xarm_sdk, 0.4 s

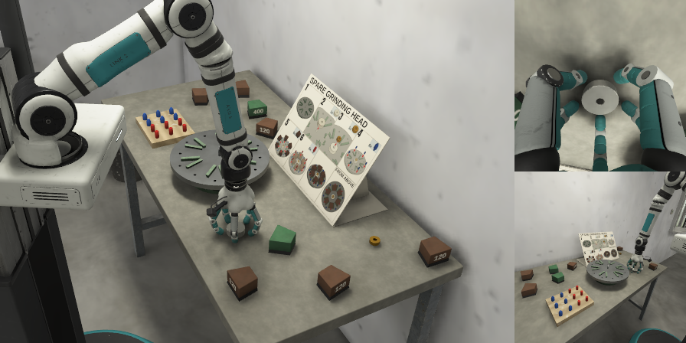R 443 195 15, 0 0 -100, 0 100 0, 69, tips 0 -43 147, 41 -14 146, 25 35 147, -25 35 147, -41 -13 147. Base. Camera 543 -1016 1082, -3 81 -58, 100 5 2
arm.set_servo_cartesian([443.0, 194.6, 15.1, 179.7, 0.2, -180.0])
arm.set_gripper_position(373)
arm.move_thumb(0.0, -42.8, 146.9)
arm.move_index(41.2, -13.6, 146.1)
arm.move_middle(24.9, 34.8, 146.8)
arm.move_ring(-24.9, 34.5, 147.0)
arm.move_little(-41.0, -13.1, 146.8)
base.move(0.0, 0.0, 0.0)

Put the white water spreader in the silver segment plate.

arm.set_servo_cartesian([442.1, 194.8, 16.1, 179.8, 0.1, -180.0])
arm.set_gripper_position(279)
arm.move_thumb(0.0, -32.7, 146.9)
arm.move_index(32.6, -11.0, 147.2)
arm.move_middle(19.1, 26.5, 146.8)
arm.move_ring(-19.0, 25.8, 147.0)
arm.move_little(-31.5, -10.3, 146.8)
